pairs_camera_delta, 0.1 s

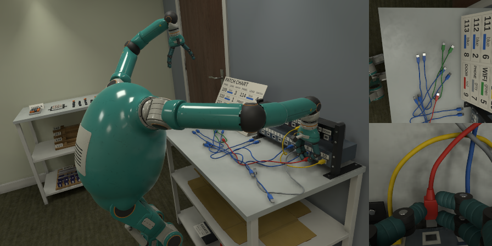R 505 143 1052, 17 88 44, -40 -34 85, 7, tips 0 -12 143, 12 13 145, -12 13 145. L -19 -353 1462, 23 85 47, 92 -35 19, 126, tips 0 75 145, 12 -74 147, -12 -74 147. Base. Camera 1413, -11 -93 -35

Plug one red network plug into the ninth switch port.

R: position x=+3 y=-1 z=+1 rotation rx=-0.1 ry=+0.1 rz=-0.3 grip=-7 thumb thumb_x=+0 thumb_y=+26 thumb_z=-15 index index_x=+0 index_y=-23 index_z=-11 middle middle_x=+0 middle_y=-23 middle_z=-11 | L: position x=+0 y=+0 z=+0 | base forward=+0 left=+0 turn_left=+0.0
